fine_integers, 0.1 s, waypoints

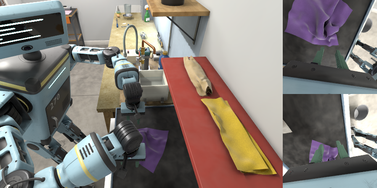R 523 -313 113, -1 4 -100, -99 -12 1, 41. L 505 -82 83, 0 -2 -100, -99 -16 0, 38. Base. Camera 590 -599 746, -6 74 -67, 100 9 0
52301,-31322,11340,-23379,20663,543,4121,50532,-8193,8309,23796,-20258,186,3758,0,0,0

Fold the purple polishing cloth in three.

51735,-27477,8812,-21442,21075,2085,3621,50287,-8647,6435,23851,-19655,869,3758,2,2,1
